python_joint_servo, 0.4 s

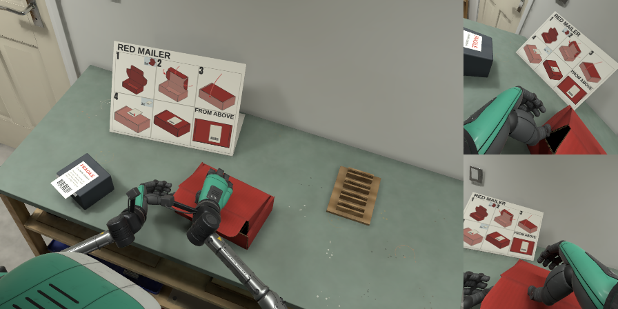R joints 63 28 -64 107 9 -65 84, 599 27 157, 43 38 -82, 90 -12 42, 48, tips 16 14 125, 21 77 125, 4 78 125, -12 78 121, -27 80 109. L joints 27 38 -39 113 -9 -58 142, 597 137 79, 72 -58 -38, -55 -81 19, 24, tips 17 -27 125, 21 -66 125, 4 -66 125, -12 -67 121, -28 -69 109. Torso joints 237. Base. Camera -111 -311 1280, 59 22 -78, 38 -93 3
right.servo_j([1.106, 0.491, -1.114, 1.865, 0.156, -1.136, 1.466])
right.gripper.move(0.048)
right.move_thumb(0.016, 0.014, 0.125)
right.move_index(0.021, 0.077, 0.125)
right.move_middle(0.004, 0.078, 0.125)
right.move_ring(-0.012, 0.078, 0.121)
right.move_little(-0.027, 0.080, 0.109)
left.servo_j([0.473, 0.656, -0.678, 1.976, -0.163, -1.018, 2.487])
left.gripper.move(0.024)
left.move_thumb(0.017, -0.027, 0.125)
left.move_index(0.021, -0.066, 0.125)
left.move_middle(0.004, -0.066, 0.125)
left.move_ring(-0.012, -0.067, 0.121)
left.move_little(-0.028, -0.069, 0.109)
torso.move(0.237)
base.move(0.000, 0.000, 0.000)

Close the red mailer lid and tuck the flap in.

right.servo_j([1.019, 0.501, -1.162, 1.857, -0.177, -1.023, 1.566])
right.gripper.move(0.046)
right.move_thumb(0.015, 0.016, 0.124)
right.move_index(0.021, 0.078, 0.125)
right.move_middle(0.004, 0.078, 0.124)
left.servo_j([0.475, 0.649, -0.685, 1.961, -0.169, -1.018, 2.484])
left.gripper.move(0.023)
left.move_thumb(0.007, -0.028, 0.124)
left.move_middle(0.004, -0.067, 0.125)
left.move_little(-0.027, -0.068, 0.109)
